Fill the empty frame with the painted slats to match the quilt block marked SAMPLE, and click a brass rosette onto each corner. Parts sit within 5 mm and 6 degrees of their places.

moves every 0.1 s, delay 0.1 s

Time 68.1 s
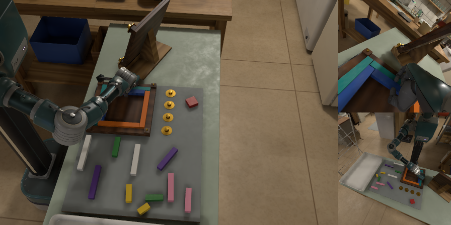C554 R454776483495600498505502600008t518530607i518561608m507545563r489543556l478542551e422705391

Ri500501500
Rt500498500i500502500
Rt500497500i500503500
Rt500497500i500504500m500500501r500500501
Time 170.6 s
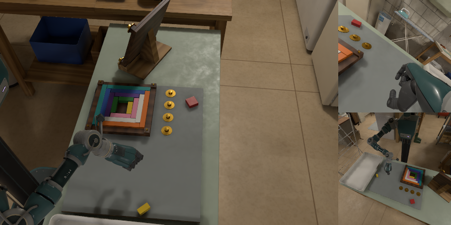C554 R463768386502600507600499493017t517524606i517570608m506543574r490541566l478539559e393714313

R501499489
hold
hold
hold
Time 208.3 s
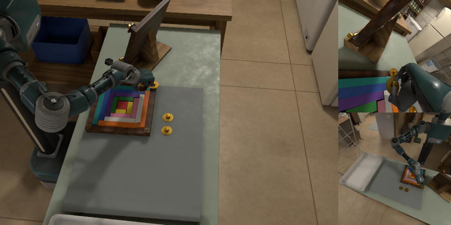C554 R467766480502600498562500579005t517532606i518560608m506545563r490542556l478542551e408695395

R447500511500488502500e487501489
R447500514500488501500e490501492
R448500518500488501500
R449501522500488501500
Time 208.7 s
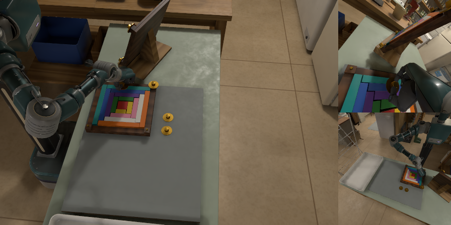C554 R446766484501600498548501588005t517532606i518560608m506545563r490542556l478542551e404695391

R452504523500488501500
R457509523500489501500
R465512520500490501500
R474513517500491501500
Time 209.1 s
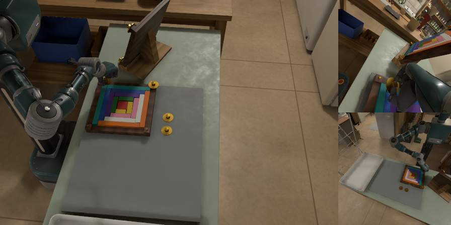C554 R428769493500600498533501594005t517532606i518560608m506545563r490542556l478542551e405701394

R484510511500494500500
R493505506
R497501502500499500500
hold
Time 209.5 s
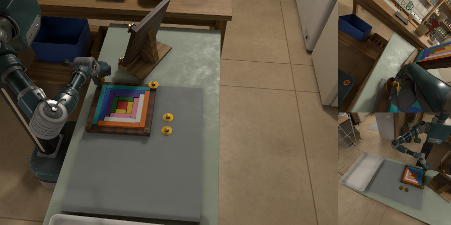C554 R423772497500600498526501596005t517532606i518560608m506545563r490542556l478542551e406703396

hold
R500502502498500499500
R501505504497500498500
R501508504497500498500
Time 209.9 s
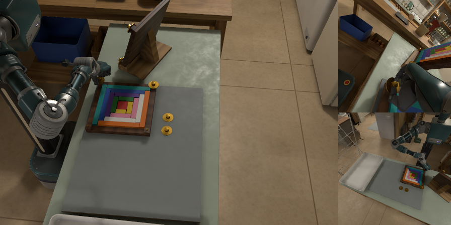C554 R423773497501600497526503597005t517532606i518560608m506545563r490542556l478542551e407704397

R500509502
hold
R499505501
hold
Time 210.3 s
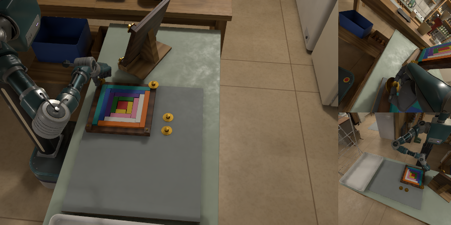C554 R423775497502600495526504596005t517532606i518560608m506545563r490542556l478542551e407706398

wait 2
R499504501
R499507501
R499509501
R499510501
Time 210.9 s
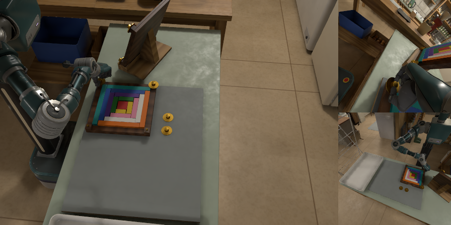C554 R423776497502600496526504596005t518532606i518560607m506545563r490542556l478542551e407706398

R499509502
hold
hold
R499502501e501497499
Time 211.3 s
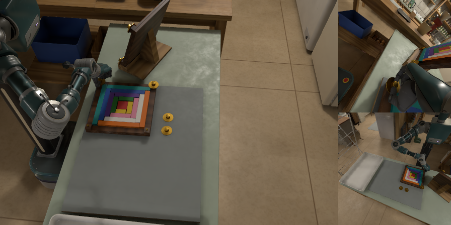C554 R423776497502600496526503597006t518532606i518560606m506545563r490542556l478542551e407706398

R499496501
R499495501
hold
hold
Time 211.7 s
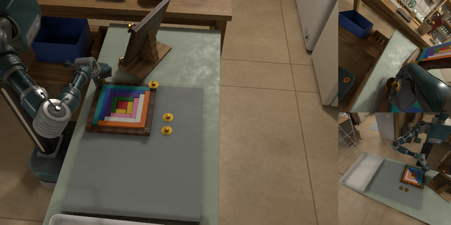C554 R423775497502600495526504596005t518532607i518559608m506545563r490542556l478542551e407705398

hold
R499499502t500503498i501497498
R499500502t500499500i500499500
Ri500501500
Rt500498500i500502500
R499499501t500498500i500503499
Rt500497501i499503500
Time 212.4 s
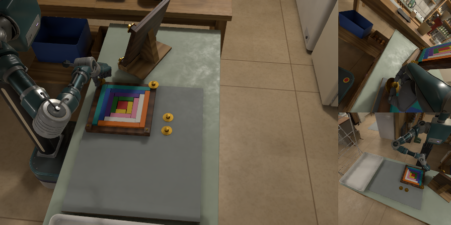C554 R423775497502600495526504596009t518529607i518561608m506545563r490542556l478542551e407705398

Rt500495500i499506500m500499504r500499504l501498502
Rt499497499m500498507l500499503
Rt500500499m500499508r500497504l501498506
R500497501m500500506r500499505l500499504
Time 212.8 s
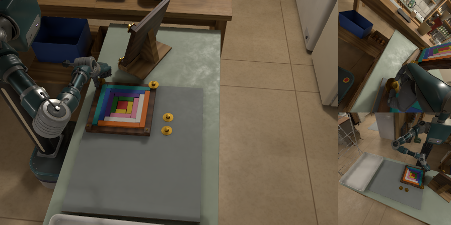C554 R423775497502600495526504596015t517526607i517567608m506543569r490540560l478540554e407705398

R500490501m500500505
R506487496500502500500r500501503l500500502
R519489488500506500500r500500502
R533493480500510500500r500500502l500500502
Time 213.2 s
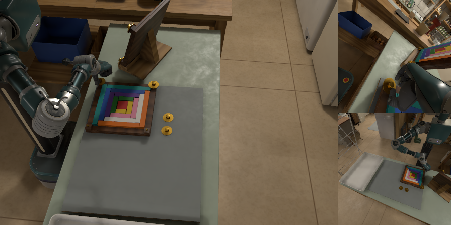C554 R428771494502600495531504595013t518527607i517567608m506543574r490540565l478540558e407702396

R542495475501511500500
R546497473501512500500
R548499472500512500500e497486493
R548500472500512500500l501499501e499489496
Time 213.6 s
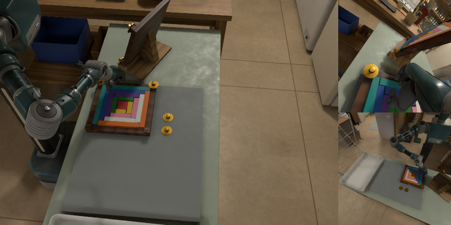C554 R445770484501600496544503590013t518527607i517567608m506543574r490540566l478540559e404697392

R549500471500512499500e499492497
R548500471500512499500e500493498
R549499472501512499500
R548499472501512499500
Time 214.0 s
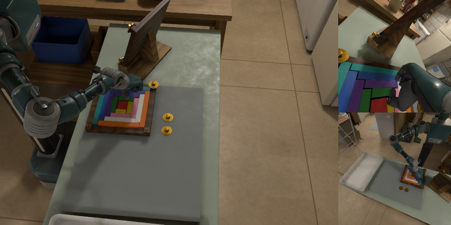C554 R465770472501600497559502581013t518527607i517567608m506543574r490540566l479539560e405694392

R548499472500512499500
R548499471500512499500
R548500472500512500500
R545504473500512499500e512503512
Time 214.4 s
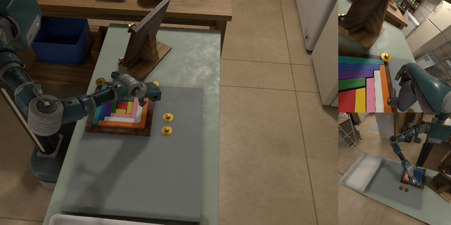C554 R484769460500600498571501570013t518527607i517567608m506543574r490540566l479539560e408694394

R540512476500511499500e514507515
R533517481500510499500
R524520486500509499500
R514515492500506499500
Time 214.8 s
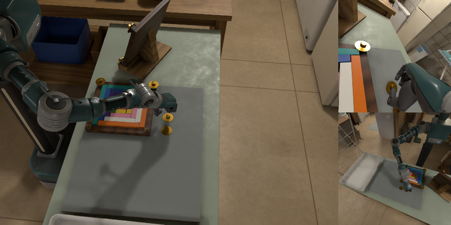C554 R499775451500600498581501559013t518527607i517567608m506543574r490540566l479539560e412698400

R505508497
hold
hold
hold
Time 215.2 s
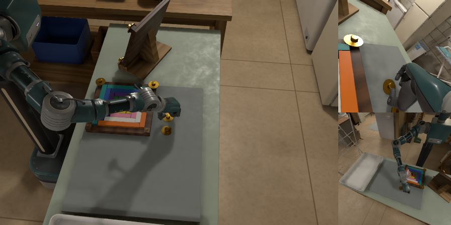C554 R500778450501600498582500557013t518527607i517567608m506543574r490540566l479539560e413699401

hold
R499509501t500503500i500497500
R499517501t500505500i501495500
R498516502i501495500
R499506501i501495500
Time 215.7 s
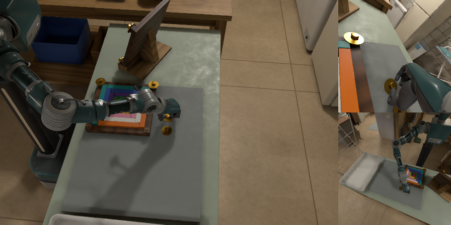C554 R500782450501600498582500557008t518530607i518564608m506543574r490540566l479539560e413702403

Ri500495500
Rt500496499i500497500
Rt500499499i500498499l500500499
Rt500503498i501497498m500500498r500501498l500500498
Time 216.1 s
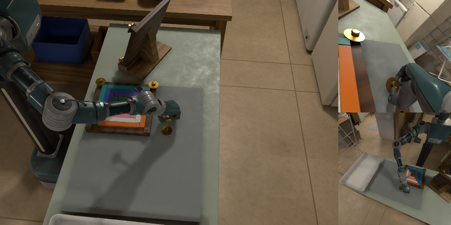C554 R500783450501600498582500557007t518530607i518560608m507543574r490540566l479539560e413702403

Rt500506498i501495497m500500497r500500497l501500497
Rm500500497r500500497
R499499502t501506498i501493497m500500497r500500497l501501497
Rm500500497r500500497
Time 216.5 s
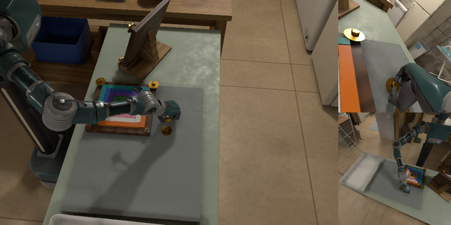C554 R500783450501600498582500557005t518532606i518560607m507543571r490540563l479539557e413702403

Rm500500497r500500497l500500498
Rm500500497r500500497l500500498
R499498501
R499487501m500500497r500501497l500501498
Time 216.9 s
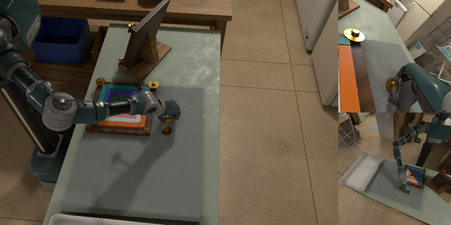C554 R500783450501600498582500557005t518532606i518560608m507543567r490540559l479539554e413702403

R497474500
R490464492e490479482
R480465482t500505497m500501498r499501499l500501499e481478474
R470473472e470483468
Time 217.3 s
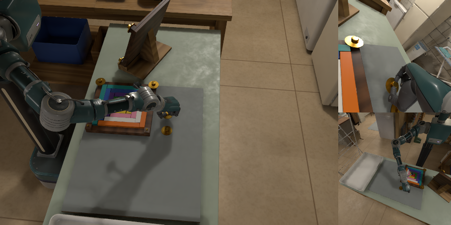C554 R497771447501600498582500557004t518532606i518560608m507544564r490541557l479540552e409695396

R463484467e465488468
R463497467m500501499r500501499l500501499
R468507472
R476513480
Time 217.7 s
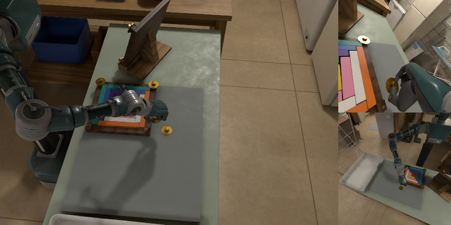C554 R484768435502600498582500557005t518532607i518560608m507545563r490542556l478542551e395692384

R483511486
R490506493
hold
hold
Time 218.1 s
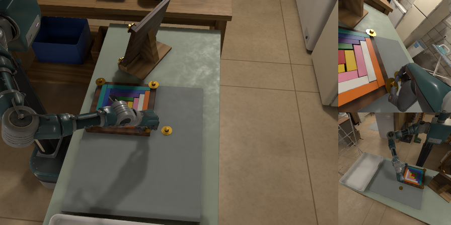C554 R478771429501600498582500557005t518532607i518560608m507545562r490542556l478542551e391692382

hold
R499502501499500495500
R499504501499501490500
R498506501500500492500
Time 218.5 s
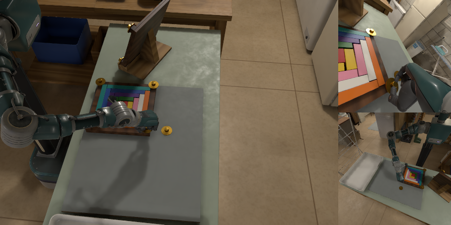C554 R479773429507600497582496557005t518532607i518560608m507545562r490542556l478542551e389693381

R499506501500500496500
hold
hold
hold
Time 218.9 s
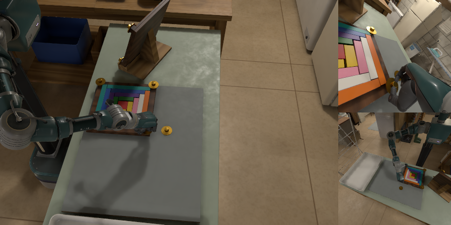C554 R479774429511599497582493557005t518532607i518560608m507545562r490542556l478542551e389694381

R499503501
R499506501
R499508501
R499509501
R499509501
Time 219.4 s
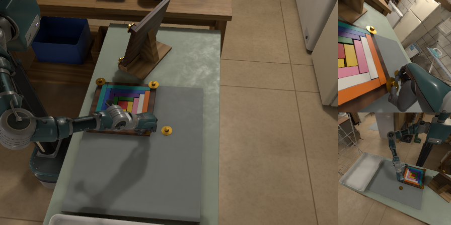C554 R479775429511599497582492557005t518532606i518560607m507545562r490542556l478542551e389695382

hold
hold
R499501502
R499496502
R499495502
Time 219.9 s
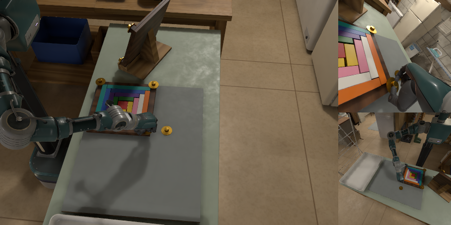C554 R479775429511599497582493557005t518532606i518560607m507545562r490542556l478542551e389695382

hold
hold
hold
R499498501t500503498i501497499
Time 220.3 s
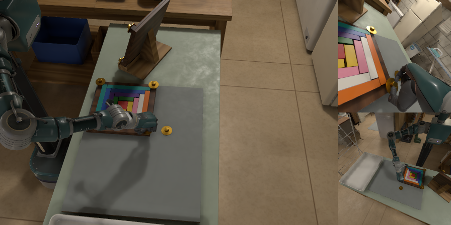C554 R479774429511599497582493557006t518532607i518560608m507545562r490542556l478542551e389694381

R499499501t501500500i500500499
Rt500499500i500501500
Rt500498500i500502499
Rt500497500i500502500
Rt500497500i500503500
Rt499496500i499505500m500499504r500500503l501498502
Rt499498499m500498507r500499504l500499503
Rm500499508r500497505l501498506
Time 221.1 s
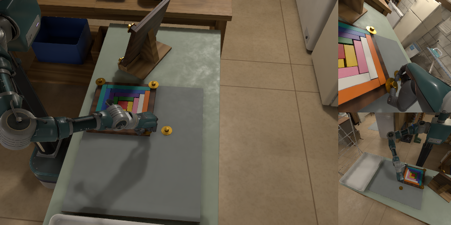C554 R479774429511599497582493557013t518527607i518565608m507544565r490542558l478541552e389694381

Rm500500506r500499506l500500504
R499498502m500500505l500500502
R499492502r500501503l500500502
R501487502r500500502
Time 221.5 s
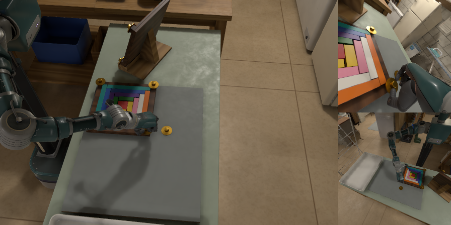C554 R479774429510599497582493557013t517527606i517567608m507543573r490541564l478540556e388694381

R514487504500500502500e514494506
R528494507501500504500l500500501
R539502509501500505500r500500501
R539511509500500505500
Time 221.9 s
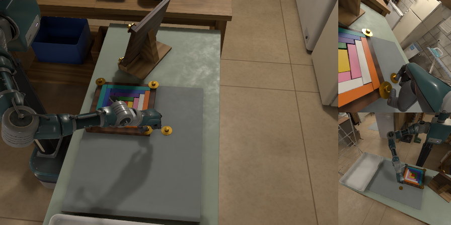C554 R486770430507600498582495557013t517527606i517567608m507543574r490540565l478540558e397694386

R532515508500500504500
R522518506500500503500l501499501
R510512503
hold
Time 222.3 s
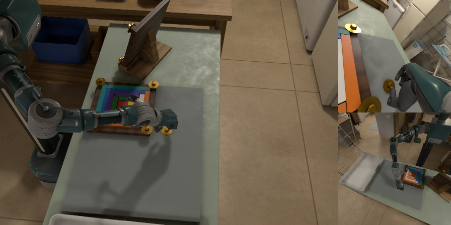C554 R498777433501600499582500557013t517527606i517567608m507543574r490540566l479539559e407699395

R499499501
hold
hold
R500509502t500505500i500495500
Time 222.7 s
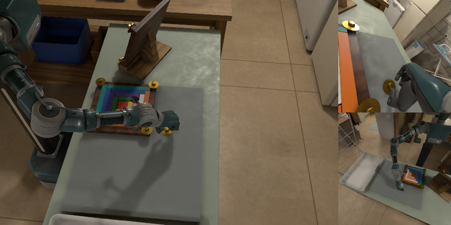C554 R498777433501600499582500557013t517527606i517567608m507543574r490540566l479539560e407699395

R500517502
R499516501500500501500
Rt500502500i500495500
R499500501t500497500i501495500
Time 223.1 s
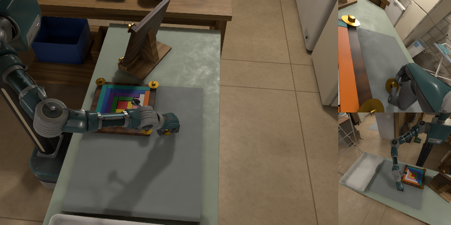C554 R499783433501600499582500557007t517531606i518562608m507543574r490540566l479539560e407702397

Rt500497500i500499500
Rt500501499i500499499r500500499
Rt501505498i501497497m500500497r500500497l500500498
Rt501506498i501495497l501500497
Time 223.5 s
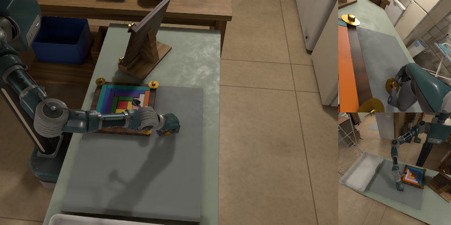C554 R499783433501600499582500557007t517530606i518560608m507543574r490540566l479539559e407703397

Rm500500497r500500497
R499499502t500505499i501494498m500500497r500500497l501501497
Rt500505498m500500497r500500497
Rm500500497r500500497l500500498
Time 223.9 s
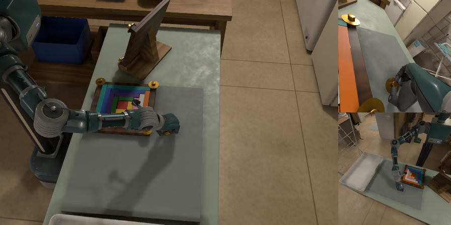C554 R499782433501600499582500557005t518532606i518560608m507543569r490540562l479540556e407702397

R499493502i501493497m500500497r500500497l500500498
R499480501e500488495
R492469501m500500497r500501497l500501498e493480487
R480465501e485477480
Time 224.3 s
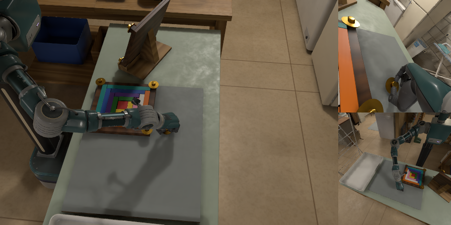C554 R499778433501600499582500557004t517532606i518560608m507543566r490540559l479540553e407698394

R465470501e476479475
R455476501m500501498r499501499l500501499
R449485501
R447493502
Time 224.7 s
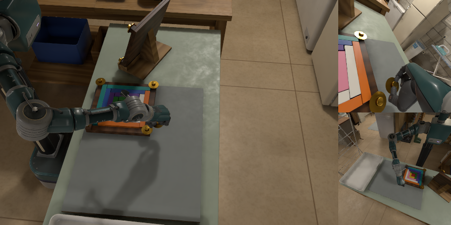C554 R485767433501600499582500557005t517532606i518560608m507544563r490541557l478541552e394690384

R446498502r500501499l500501499
R446501503
R447500502e463493485
R447500502
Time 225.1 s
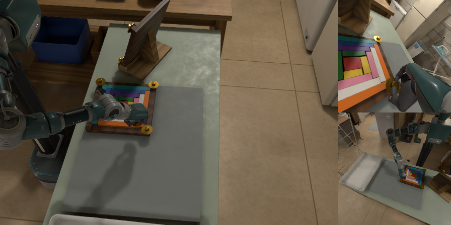C554 R463766434501600499582500557005t517532606i518560608m507544563r490542556l478542551e379688376

R447499502
R447500503
R447500503
R447501502
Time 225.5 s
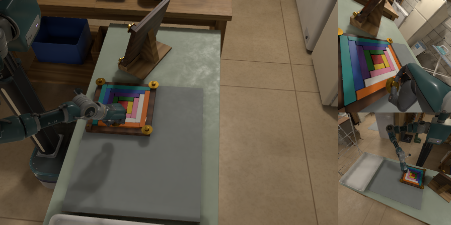C554 R442766434501600499582500557005t517532606i518560608m507544563r490542556l478542551e362686372

R450504502
R455509502
R464512503
R473512502
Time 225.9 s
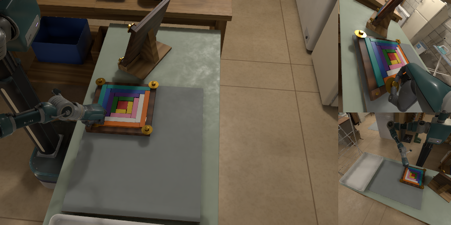C554 R423769434501600499582500557005t517532606i518560608m507544563r490542556l478542551e349683371

R483509502
hold
R498501502
hold
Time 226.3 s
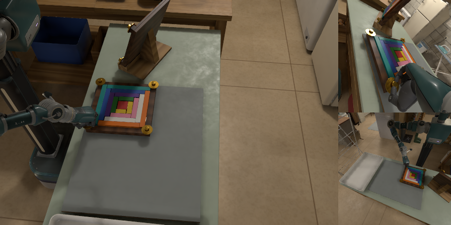C554 R417772435501600499582500557005t517532606i518560608m507544563r490542556l478542551e347682371

hold
R499502501499500502500
R499505502498500504500
R499507502
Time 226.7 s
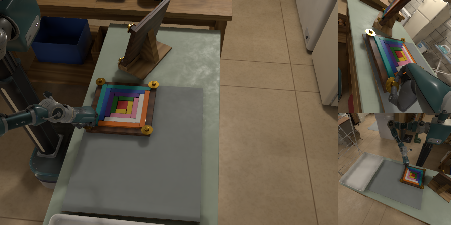C554 R417772435499600498582502557005t517532606i518560608m507544563r490542556l478542551e349683371

R500507501
R499504501
hold
hold
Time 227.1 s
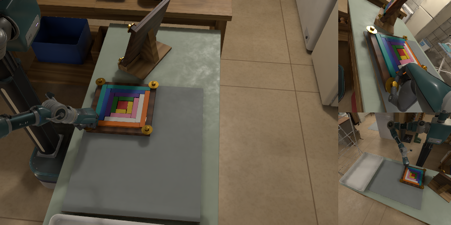C554 R417775435497600497582504557005t517532606i518560608m507544563r490542556l478542551e350684371

hold
R499503501
R499506501
R499508501
R499509501
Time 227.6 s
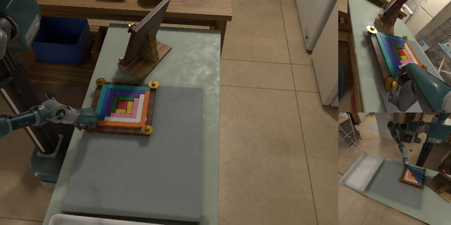C554 R417775435497600497582504557005t517532606i518560608m507544563r490542556l478542551e350684371

hold
hold
R500508501499500501500
hold
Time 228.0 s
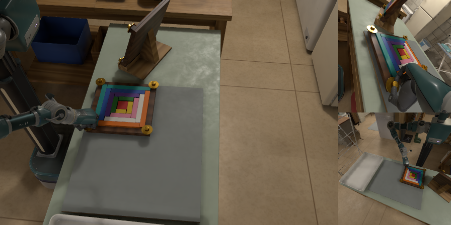C554 R417776435497600497582504557005t517533605i518561607m507544563r490542556l478542551e351684371

hold
R500501501
R500496501
R500496501
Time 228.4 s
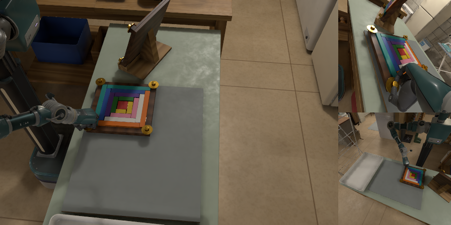C554 R417775435497600497582505557005t517532606i518560608m507544563r490542556l478542551e350684371

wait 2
R499499501t500504498i501495497r500501500
R499500502t500501499i500498499r500501500
Rt500499500i500501500r500499500
R499499501t500498500r500499500
